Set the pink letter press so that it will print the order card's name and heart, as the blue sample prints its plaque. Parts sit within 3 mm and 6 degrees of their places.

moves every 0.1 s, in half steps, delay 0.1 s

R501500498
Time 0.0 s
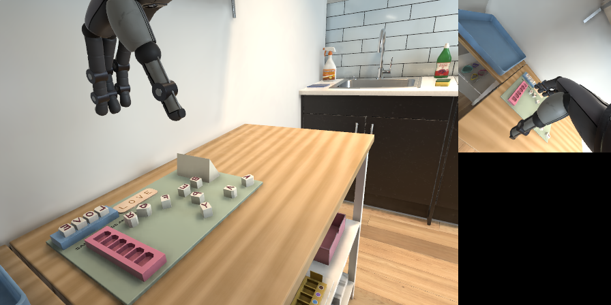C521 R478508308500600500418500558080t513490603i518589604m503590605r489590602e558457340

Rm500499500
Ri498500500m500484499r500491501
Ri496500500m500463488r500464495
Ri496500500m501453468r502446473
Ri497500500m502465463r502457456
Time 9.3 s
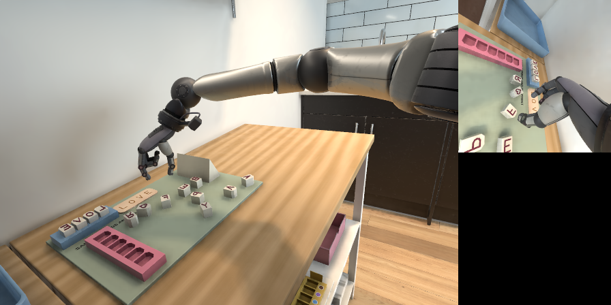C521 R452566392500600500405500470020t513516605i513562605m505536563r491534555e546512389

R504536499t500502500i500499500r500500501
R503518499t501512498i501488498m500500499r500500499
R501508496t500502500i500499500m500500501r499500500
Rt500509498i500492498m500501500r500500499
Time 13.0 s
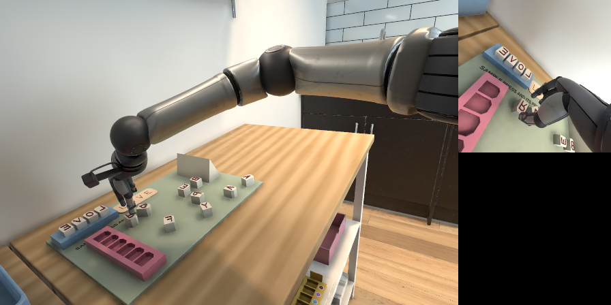C521 R436574375500600500432500574022t513515605i513563605m505536562r492534556e523509377

R503530499t500506500i500496500
R503524499i500495500
R503516499t500506500
Rt500504500i500495500
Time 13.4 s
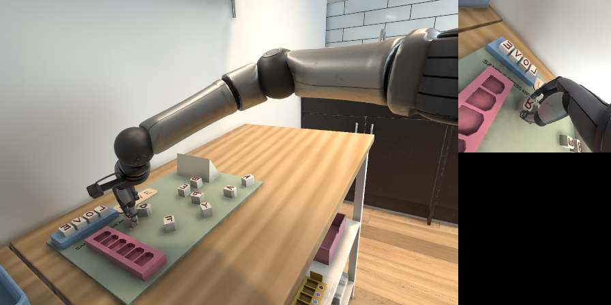C521 R436578375500600500432500573016t513520605i513560605m505536562r492534556e522510377

Rt500504499i500496499r500500499
R501500498t501509498i501491498m500500498r500500498
Rt501514496i502486496m500500497r500500497
hold
Rt501514496i502486496m500500497r500500498
R501494498m500500497r500500498
R501482498r500500498
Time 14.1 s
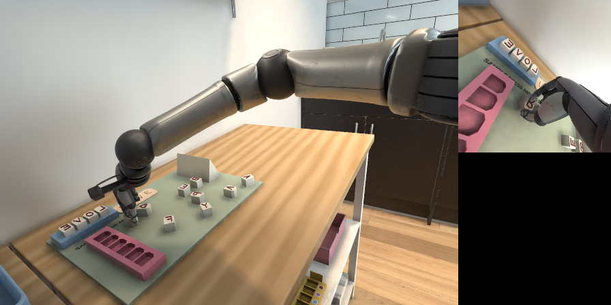C521 R436579375500600500432500573013t513521604i513559605m505536559r492534552e522511377

R503468499m500500497r500500498
R503454499
R504454493500492500500m500500498r500500498
R507460485500478500500m500500498r500501498
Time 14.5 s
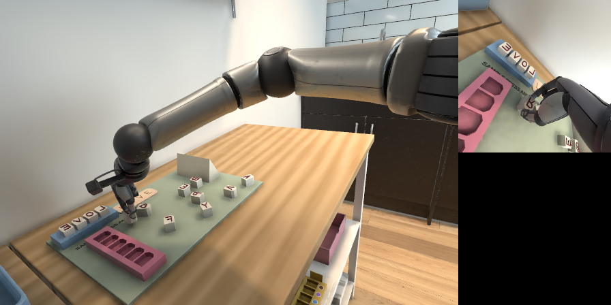C521 R436574375500600500432500573014t513521604i513558605m505536555r492534550e523509378

R513472473500454500500
R520482458500430500500
R525488447500410500500m500501499r500501499
R528490440500396500500
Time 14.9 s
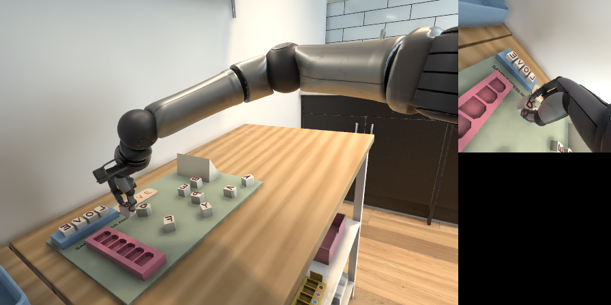C521 R438570370501600500415500552014t513521604i513558605m505537554r492535548e530508382

R529492436499388502500
R530496434499384502500
R530498434499384502500
R530500434499384502500
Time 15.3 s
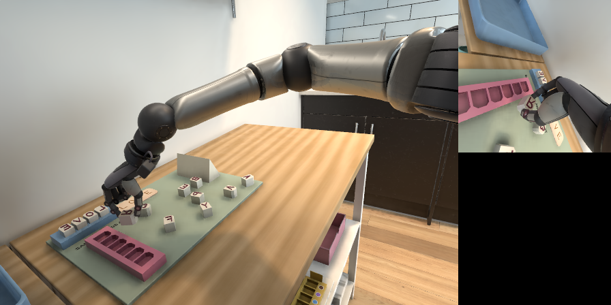C521 R443569360501600500400501492014t513521604i513558605m505537553r492536548e536509385

R527498435499388502500
R526498439499394502500e476508490
R522500446499410502500
R518504457500430500500
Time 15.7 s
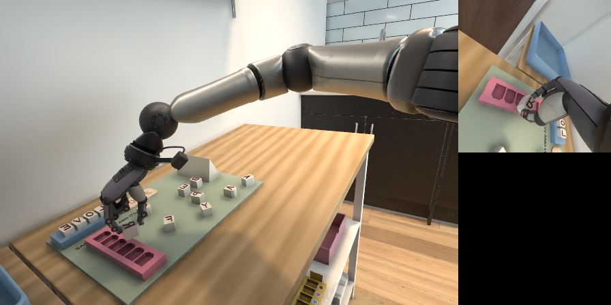C521 R447569350500600500424500435014t513521604i513558605m505537553r492536548e533510384

R514508471500452500500
R507512483
R504512493
R503510499
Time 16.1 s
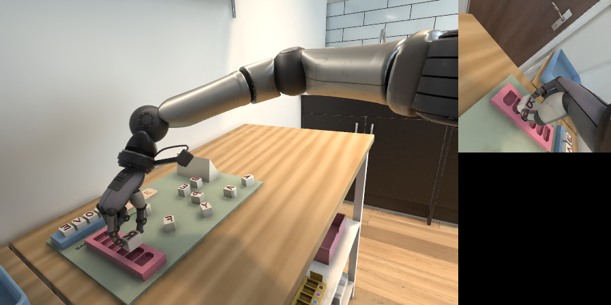C521 R449571345500600500444500417014t513521604i513558605m505537553r492536548e530511382

hold
hold
hold
R501500498
R501502498
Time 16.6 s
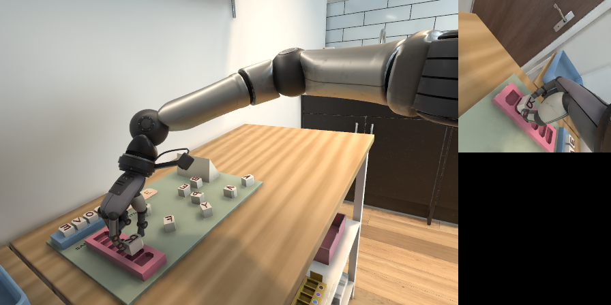C521 R449572346500600500444500417014t513521604i513558605m505537553r492536548e530511382

R501506498500502500500
R501508498
R501510498
R501512498
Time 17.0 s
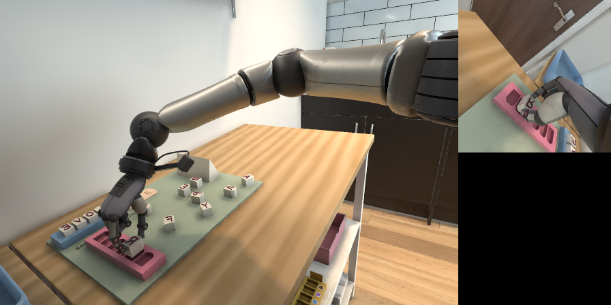C521 R449573346500600500443500418014t513521604i513558605m505537553r492536548e530511382

R501512498
R501512498
R501510498
R503512499
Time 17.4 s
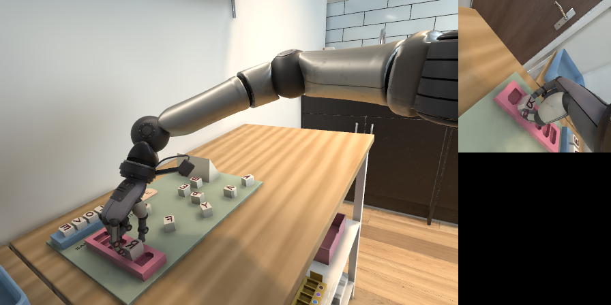C521 R449576346500600500443500418014t513521604i513559605m505537553r492536548e529512382

R503510499
hold
hold
hold
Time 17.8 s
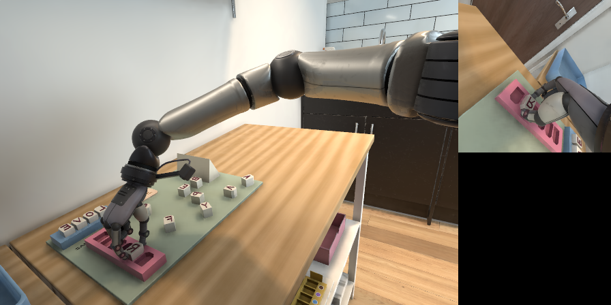C521 R449577346500600500443500418015t513521604i513559605m505537553r492536548e529512382

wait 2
R501498498t501507499i501493499
R501496498t500499500i500499500
R501490498t500498500i500501500
R501484498t500497500i500503500
R501474498i500503500
R502466501500498500500t500498500
R508466513499484502500t500497500m500499503r500499503
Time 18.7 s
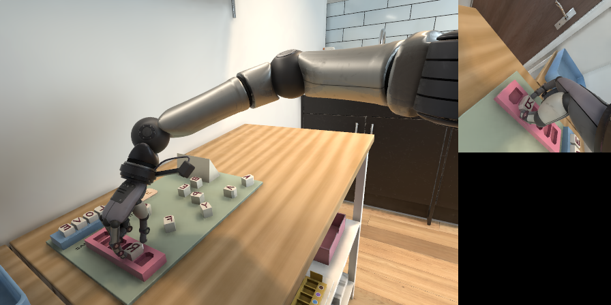C521 R449574346500600500443500418019t512518604i513562605m505537553r492536548e529511382

R517472531500464500500m500500505r500499504
R528482557500436500500m500500505r500499505
R538488577500412500500m500500505r500499505
R541492587500400500500m500500504
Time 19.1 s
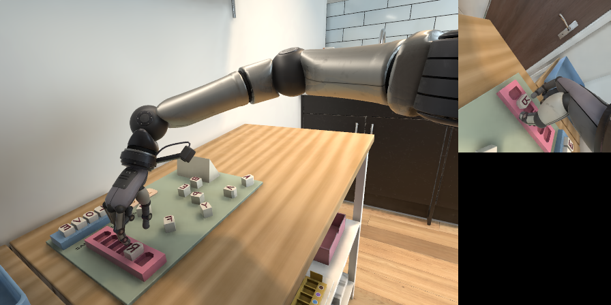C521 R452570352500600500463500407022t512516604i513563605m505537558r492534552e529511382

R542496585500400500500m500500503
R536500570500416500500m500500502r500500501
R529506553500436500500
R517510531500460500500
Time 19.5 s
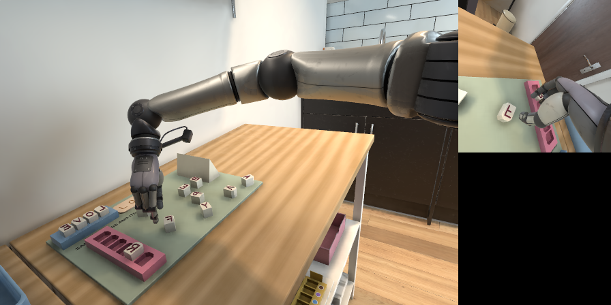C521 R458570365500600500515500401022t512516604i513563605m505537562r492534555e522512377

R510514514
R505512504
R503508499
hold
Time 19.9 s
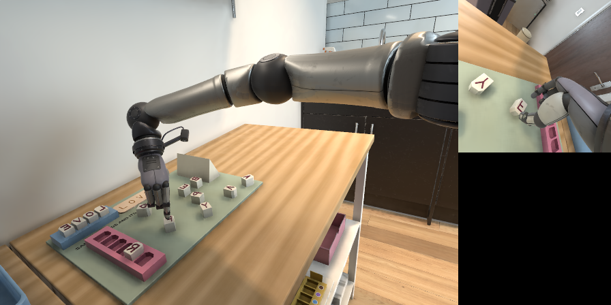C521 R460572368500600500528500404022t512516604i513563605m505537562r492534555e520513376

hold
hold
R501510498
R501522498e496516494
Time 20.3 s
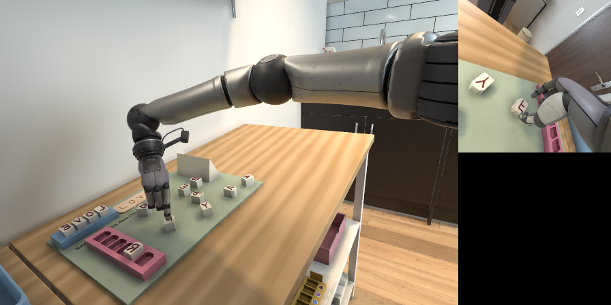C521 R460573368500600500528500404022t512516604i513563605m505537562r492534555e520513375

R501530498e494520494
R501530498t500504500i499496500
R501524498t500505500
R503516499i500495500
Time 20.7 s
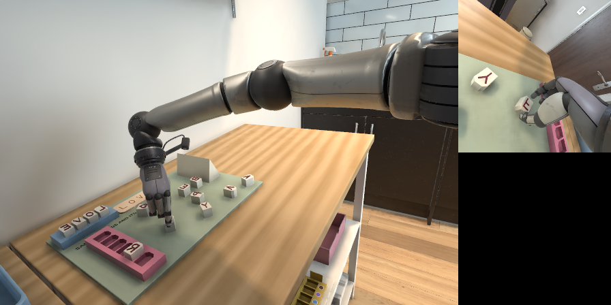C521 R459578368500600500528500404018t512518604i512561605m505537562r492534555e519516374

R503508499t500504500i500495500
R503504499t501502500i501497500
Rt501507498i501492498m500500499r500500499
Rt501513497i502487497m500500497r500500497
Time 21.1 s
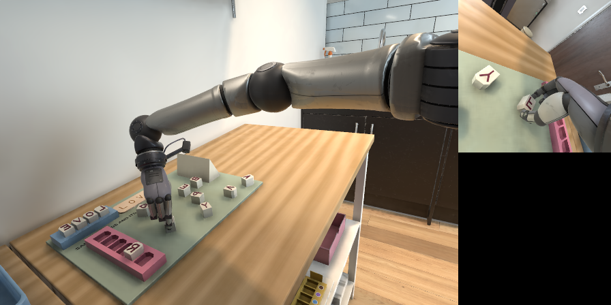C521 R459579368500600500528500404015t513520604i513559605m505537562r492534555e519516374

Rt501514496i502487496
Ri502486496m500500497
R501492498t501514497m500500497r500500498
R501482498r500500498
R501468498m500500497r500500498
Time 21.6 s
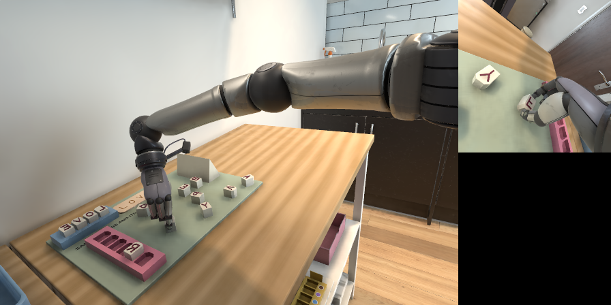C521 R459579368500600500528500404014t513520604i513558605m505537557r492534552e519516374

R503454499
R502454488500510500500m500500498r500500498
R498462472500524500500m500500498
R493472445500550500500
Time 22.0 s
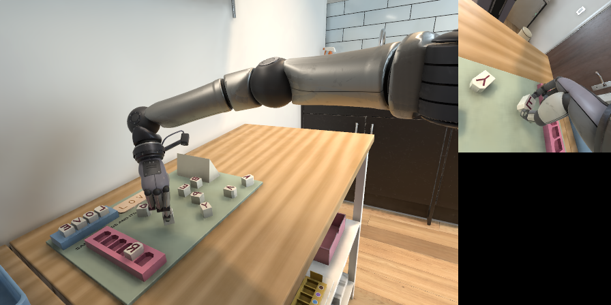C521 R459573367499600500525500403014t513520604i513558605m505537555r492534549e522513377

R487474418500576500500m500501498r500501498
R484478400500594500500
R483484391500600500500
R484492400497590501500
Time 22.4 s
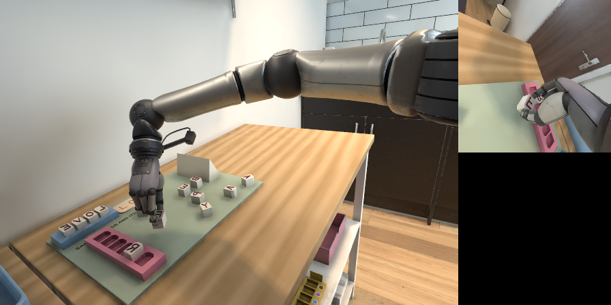C521 R457569355500600501484501401015t513520604i513558605m505538553r492535547e531510383

R487498418497574501500t502514496r500501500
R491502444497550501500
R495506469497528501500
R500508487
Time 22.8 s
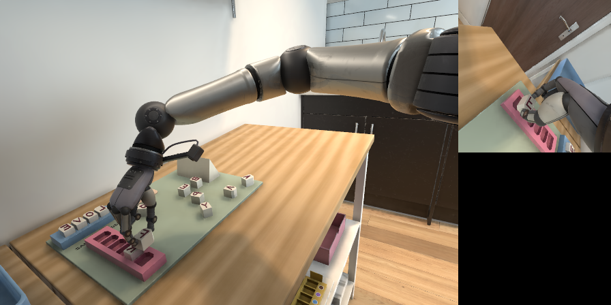C521 R455569342500600501447501415015t513521604i513558605m505538553r492536547e534510384

R501508496
hold
R501502498
hold
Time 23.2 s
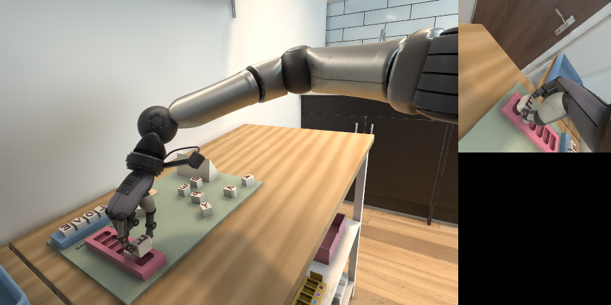C521 R454570342500600500444500417015t513521604i513558605m505538553r492536547e534510385

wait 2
R501500498
R498502499
R498504499
R498508499
R501510498
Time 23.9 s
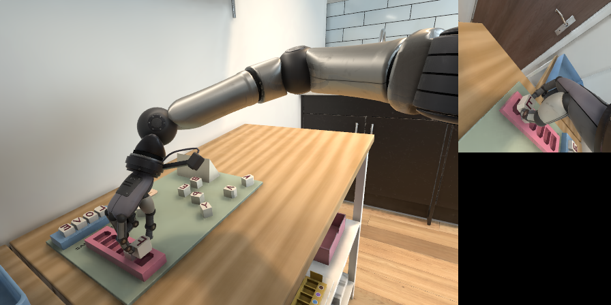C521 R454571342500600500444500417015t513521604i513558605m505538553r492536547e533510384

R501512498
R501512498
R501512498
R501512498
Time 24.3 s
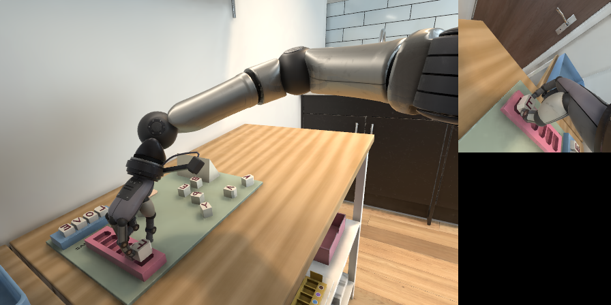C521 R454573342500600500444500417015t513521604i513558605m505538553r492536547e533511384

R503512499
R503512499
R501510498
R501510498
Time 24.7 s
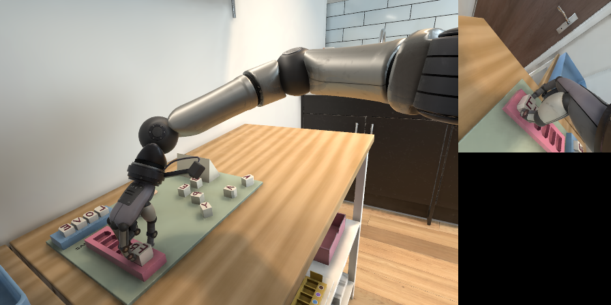C521 R454575342500600500444500417015t513521604i513558605m505538553r492536547e532511384

R501510498
R503510499
hold
hold
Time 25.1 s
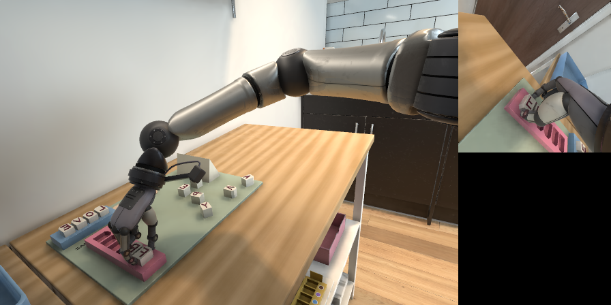C521 R454577342500600500445500417014t513521604i513558605m505538553r492536547e532511384

R501500498
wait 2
R501498498t500507499i500493499
R501496498t500501500i500500501
R501490498t500499500i500501500
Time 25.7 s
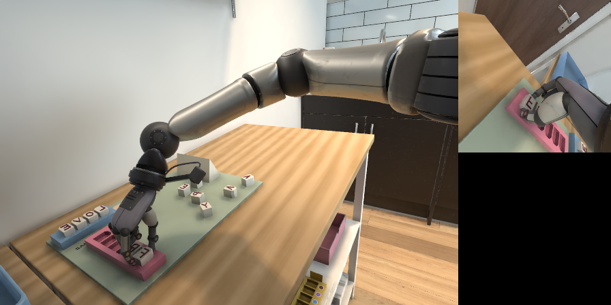C521 R454577342500600500445500417015t513520604i513558605m505538553r492536547e532511384

R501484498t500497500i500502500
R503474499t500497500i500503499
R504466501
R506466521501500503500t500498500m500499502r500499502
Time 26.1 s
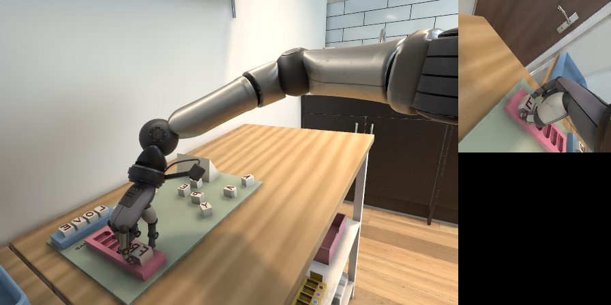C521 R454575342500600500444500417020t513517604i513561605m505538553r492536547e533511384

R509472545503500505500i500501500m500500505r500499504
R513480584506498508500i500501500m500500506r500499505
R519486616507498511500t500499500m500500505r500499505
R524490640508498513500m500500504r500499504
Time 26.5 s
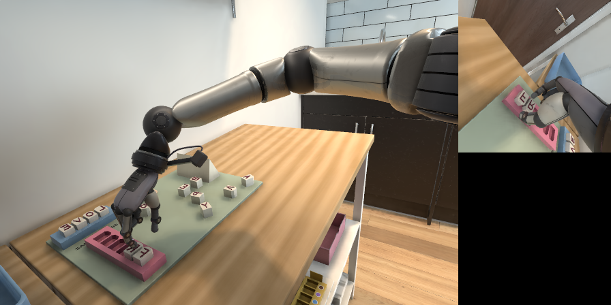C521 R455570351497600502445500417021t513516604i513563605m505537558r492534552e539511387

R528492654510498514500m500499504
R528494660510496514500
R529498663510496514500r500500501
R527500652508498513500
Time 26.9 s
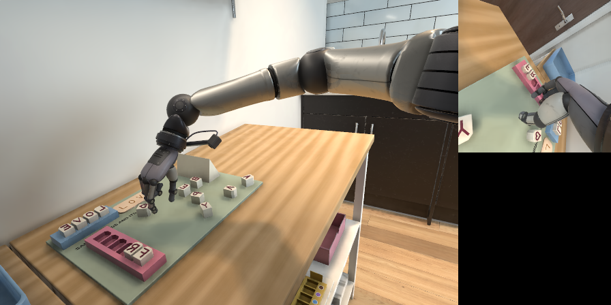C521 R459569376489599507446500416022t513515604i513563605m505536562r492534555e547513390

R523502638508498513500
R519506609507498511500
R514510580506498508500
R508514547
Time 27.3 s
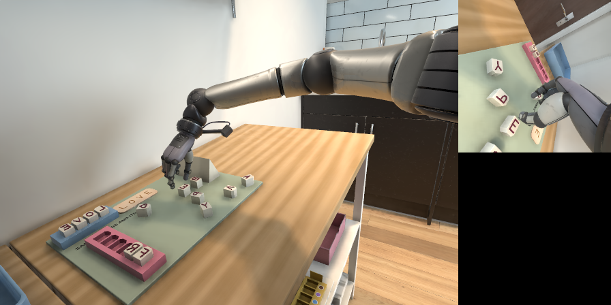C521 R463570398482598510447499415022t513515604i513563605m505536562r492534555e549513390

R503514522504500501500
R503510505
R501508498
hold
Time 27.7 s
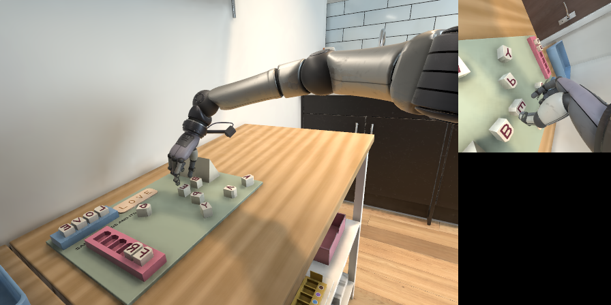C521 R464572403481597512448500415022t513515604i513563605m505536562r492534555e548513390

hold
R501498498
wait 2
R498510499
R496522501
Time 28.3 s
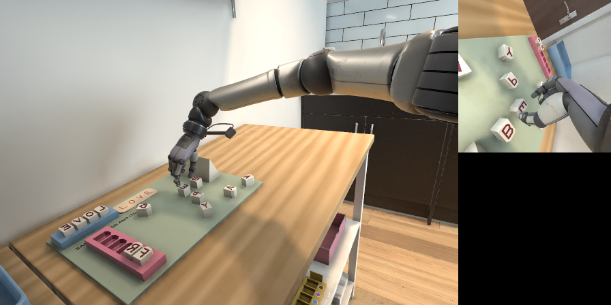C521 R464573403481597512448500415022t513515604i513563605m505536562r492534555e547513390

R493530502
R493528502t500504500i500497500
R496522501t500505500i500496500
R496514499i500496500
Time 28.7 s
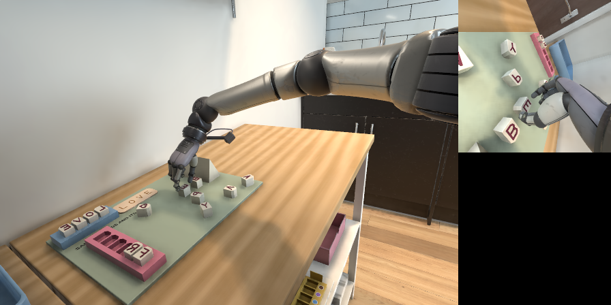C521 R462578404481597512448500415019t513517604i513562605m505536562r492534555e544513389

R499508497t500504500i500496500
R501504498t500499500i500501500
Rt500505499i501495499m500500499r500500499
Rt500510498i501490498m500500497r500500498
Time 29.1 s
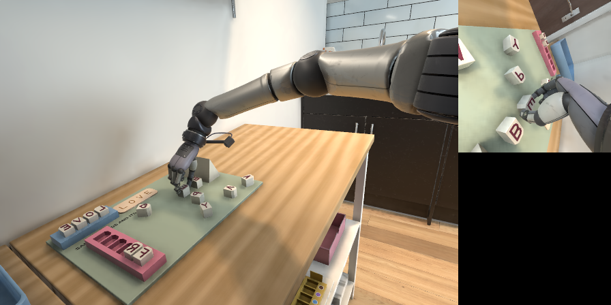C521 R462579404481597512447500415016t513519604i513560605m505536562r492534555e543513389

Rt501513497i502487497r500500497
Rm500500497
R501492498t501514497i501487497m500500497r500500498
R501482498i501487497r500500498
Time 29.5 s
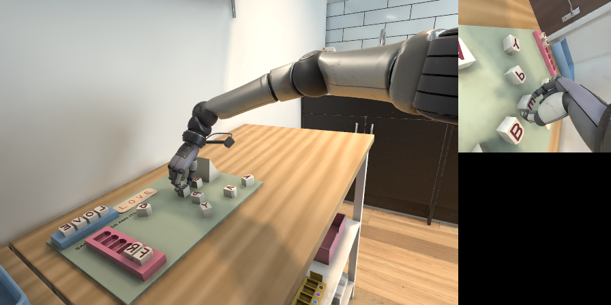C521 R462579404481597512447500415014t513521604i514559605m505536559r492534553e543513389

R501468498m500500497r500500498
R503454497r500500498
R498452487
R491460468m500500498r500501498
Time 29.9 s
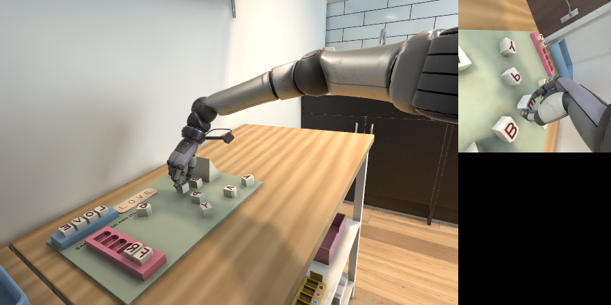C521 R462574404481597512448500415013t513521604i513559605m505536556r492534550e545513389

R480474437500502500500
R469484406
R462488378m500501499r500501498
R455490359500502500500
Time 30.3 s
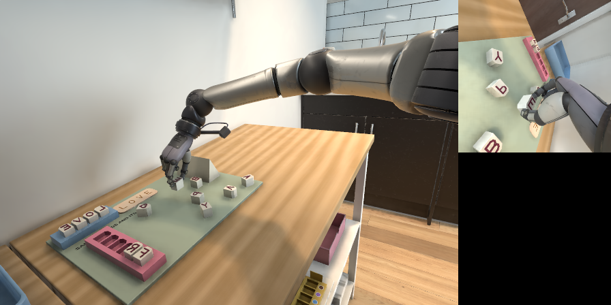C521 R459570393481597512447500415014t513521604i513559605m505537554r492535548e546512390

R454492351
R452492348500504500500
R453492352
R456490362
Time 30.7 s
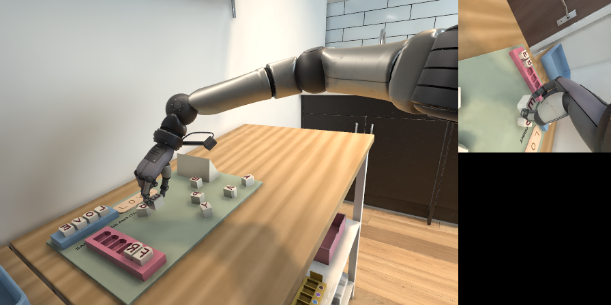C521 R451569370481597513445501416014t513521604i513559605m505537553r492535547e540510387

R464492383497502501500
R473498409
R482504439
R491510468
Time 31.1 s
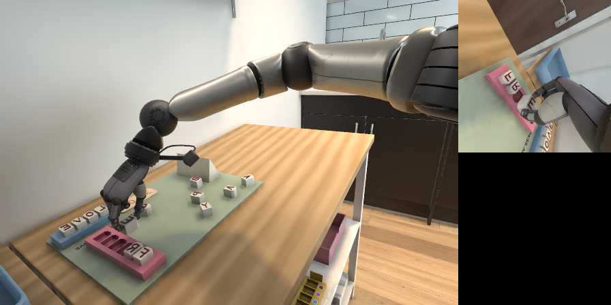C521 R444568351481597512444500417014t513521604i513559605m505537553r492535547e533508384

R498512487
hold
R501504498
hold
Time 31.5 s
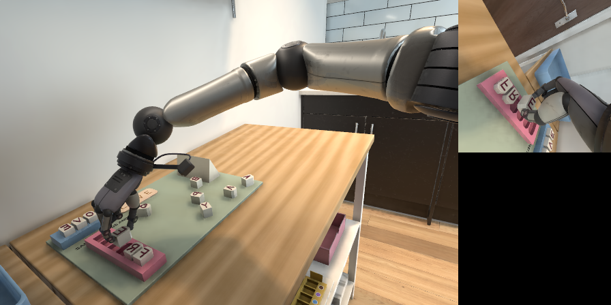C521 R444570349481597512444500417014t513521604i513559605m505537553r492535547e531508383

hold
hold
R503500499
R503504499502502501500
R503508499
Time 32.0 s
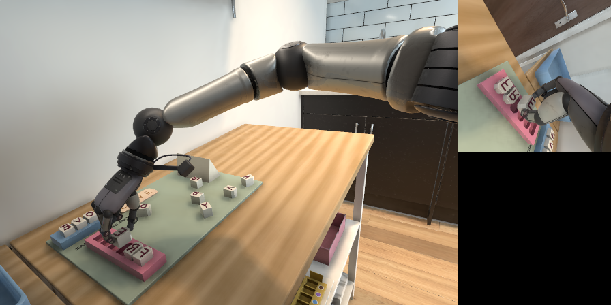C521 R444571349481597512444500417014t513521604i513559605m505537553r492535547e531508383

R503510499
R501512498
R501514498
R501514498
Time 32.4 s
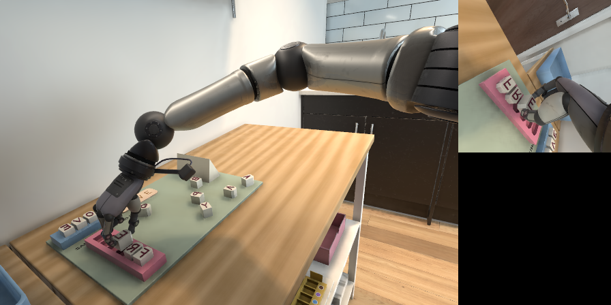C521 R444573349481597513444500417014t513521604i513559605m505537553r492535547e531508383

R503512499
R503512499
R503512499
R501514498
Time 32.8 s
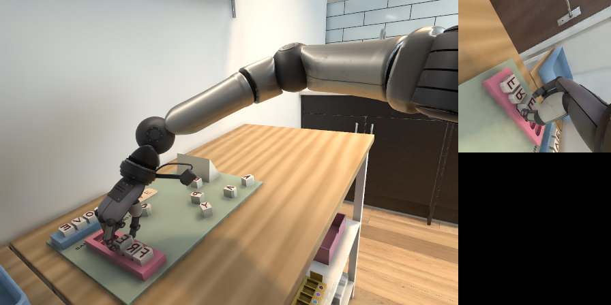C521 R444575349481597513444500417014t513521604i513559605m505537553r492535547e531509383

R501514498
R501512498
R501508498
hold
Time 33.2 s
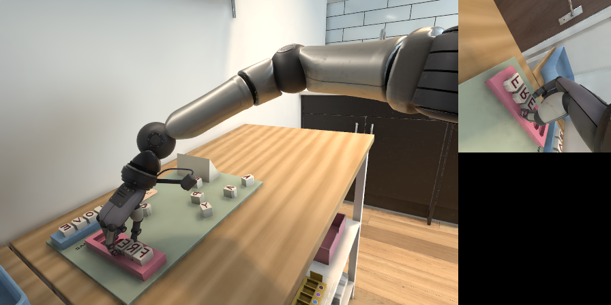C521 R444577349481597513444500417014t513521604i513559605m505537553r492535547e530509382

hold
hold
R503498499t501507499i501493499
R503496499t501500500i500499500
R503490499t500498500i500501500
